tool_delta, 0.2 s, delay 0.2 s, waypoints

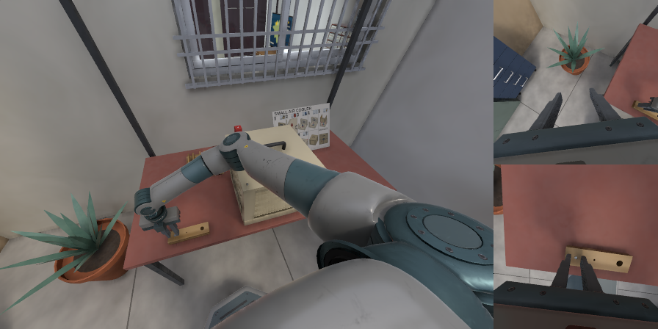R -321 725 283, 0 100 0, 96 0 27, 24. L -618 403 52, -33 91 26, 61 0 80, 69. Base. Camera 776, 0 72 69, 100 0 0

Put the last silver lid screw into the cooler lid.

R500500515500500500500 L500500500500500501500 B500499500
